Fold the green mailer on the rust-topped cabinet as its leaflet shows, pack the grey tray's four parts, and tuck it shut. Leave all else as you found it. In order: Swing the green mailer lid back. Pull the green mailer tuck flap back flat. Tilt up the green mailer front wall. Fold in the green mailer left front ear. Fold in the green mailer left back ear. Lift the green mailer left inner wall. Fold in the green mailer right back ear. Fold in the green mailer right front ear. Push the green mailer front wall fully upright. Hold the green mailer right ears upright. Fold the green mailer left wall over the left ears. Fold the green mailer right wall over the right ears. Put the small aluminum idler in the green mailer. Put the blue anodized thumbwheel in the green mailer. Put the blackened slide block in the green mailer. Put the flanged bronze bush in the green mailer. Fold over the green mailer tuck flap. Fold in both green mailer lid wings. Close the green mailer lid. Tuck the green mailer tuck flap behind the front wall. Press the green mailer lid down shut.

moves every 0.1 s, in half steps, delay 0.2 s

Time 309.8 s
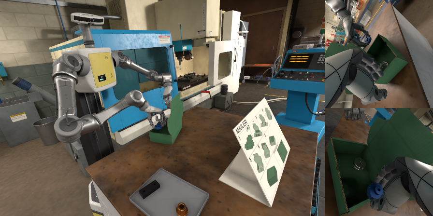C521 R482607458506600493595496532036t514523634i526575635m507575635r489546560e388572397 L506602525535593487536499593030t515473634i525426635m506426635r489425632e464557634

R529500604502468498500t501528492
R527514596502474500500t501528492
R525540584502486500500t501528492e548516554
R518568556502494500500t501528492
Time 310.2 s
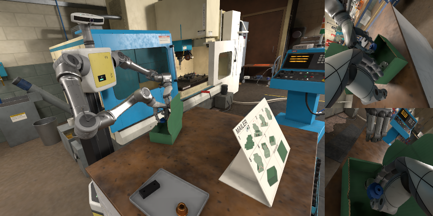C521 R489608482508600495583496555036t514523634i526575635m507575635r489546560e403573406 L506602526535593487536499593030t515473634i525426635m506426635r489425632e464557634

R508592524t501528492
R498588502t501528492
R494560496t501528492
R496536496t501528492
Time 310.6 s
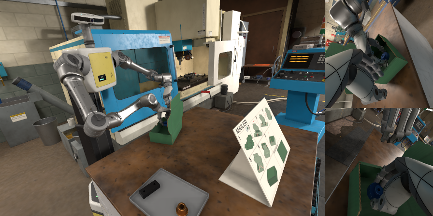C521 R493624493507600496580497559036t514523634i526575635m507575635r489546560e408578416 L506602526535593487536499593030t515473634i525426635m506426635r489425632e464557634

R498526498t501528492
R498518498t501528492
R498508498500500498500t501528492
Rt501528492
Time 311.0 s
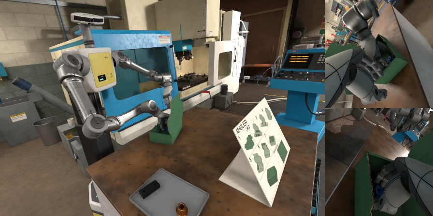C521 R493632492507600497581496559036t514523634i526575635m507575635r489546560e405581418 L506602526535593487536499593030t515473634i525426635m506426635r489425632e464557634

Rt501528492
Rt501528492
R498502498t500515497i498492498m500493498
Rt500501500i500500501m500499500
Rt500499500i500501500m500501500
hold
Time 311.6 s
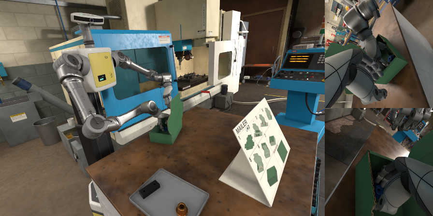C521 R493632493508600497581496559036t514523634i526575635m507575635r489546560e405582419 L506602526535593487536499593030t515473634i525426635m506426635r489425632e464557634

Rt500499500i500500499m500501500
Rt500499500i500501500m500501500
Rt499495500i500505500m500505500r500500501
Rt499491500i499509500m500510500r500498505
Rt498490500m500508500r500497507
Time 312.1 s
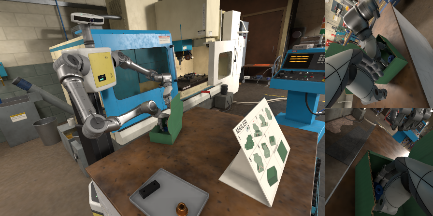C521 R493632493508600497581496559040t514522634i527578635m507578636r489546560e405582419 L506602526535593487536499593030t515473634i525426635m506426635r489425632e464557634

Rt498490500i499503500m500504500r500498507
Rr500499506
hold
Rt499496501m500499500
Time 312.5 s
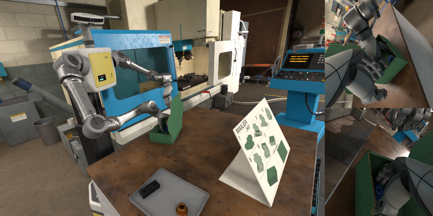C521 R493632493508600497580496559056t513515633i525586635m507587636r489543568e405582419 L506602526535593487536499593030t515473634i525426635m506426635r489425632e464557634

hold
R496488498t499497501r500500501
R496462496
R498430498t500502500
R498408500t501505500
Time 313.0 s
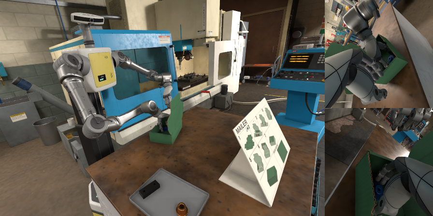C521 R493632493508600496581496559058t512512634i525586635m507586636r489543571e405582419 L506602526535593487536499593030t515473634i525426635m506426635r489425632e464557634

R488404486
R476412460
R466438434500506502500
R465468408502518502500
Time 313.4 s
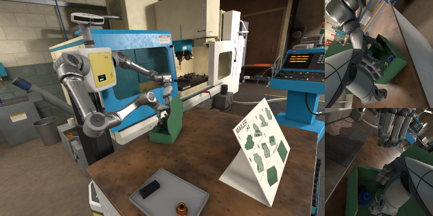C521 R493617492509600497581495559055t513514635i525586635m507586636r489543572e408577414 L506602526535593487536499593030t515473634i525426635m506426635r489425632e464557634

R467492394502524502500e436480442
R469500390502526504500
R469500392500528504500
R469498392500528502500
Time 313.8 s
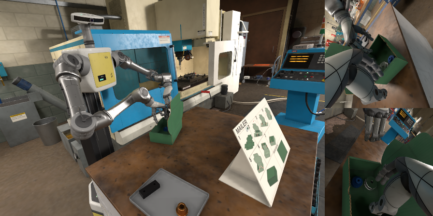C521 R486607474508600497586495550054t513515635i525586635m507586636r489543572e398572402 L506602526535593487536499593030t515473634i525426635m506426635r489425632e464557634

R469498392500528502500
R469498392502528502500
R473500396502528502500
R483500398500530502500
